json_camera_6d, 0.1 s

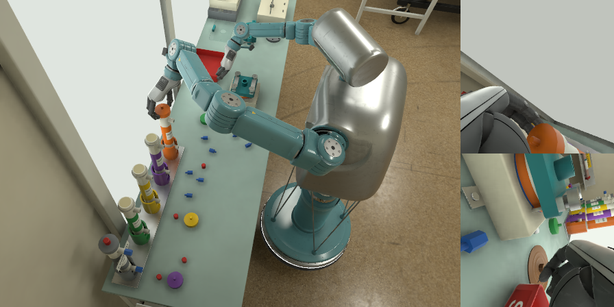R -54 -372 1705, -52 39 76, -19 82 -54, 28, tips 18 15 107, 16 74 108, 6 44 74. L -234 -152 1258, -2 55 83, 67 -61 42, 45, tips 15 -16 124, 21 -76 125, 4 -77 125. Base. Camera 1254, 3 -55 -83
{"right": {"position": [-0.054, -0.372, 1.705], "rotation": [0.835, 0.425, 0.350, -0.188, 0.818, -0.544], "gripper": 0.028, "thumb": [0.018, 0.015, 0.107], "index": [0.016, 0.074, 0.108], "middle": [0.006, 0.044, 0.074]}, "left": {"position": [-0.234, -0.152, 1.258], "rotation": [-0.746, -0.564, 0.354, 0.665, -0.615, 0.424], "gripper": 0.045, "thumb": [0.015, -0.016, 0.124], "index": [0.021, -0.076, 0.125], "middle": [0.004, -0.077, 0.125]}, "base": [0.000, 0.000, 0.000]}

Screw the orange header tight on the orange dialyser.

{"right": {"position": [-0.054, -0.370, 1.712], "rotation": [0.838, 0.423, 0.344, -0.185, 0.814, -0.550], "gripper": 0.032, "thumb": [0.020, 0.010, 0.107], "index": [0.017, 0.074, 0.108], "middle": [0.006, 0.044, 0.075]}, "left": {"position": [-0.235, -0.154, 1.260], "rotation": [-0.746, -0.563, 0.356, 0.666, -0.614, 0.423], "gripper": 0.030, "thumb": [0.016, -0.041, 0.119], "index": [0.020, -0.060, 0.122], "middle": [0.004, -0.067, 0.123]}, "base": [0.000, 0.000, 0.000]}
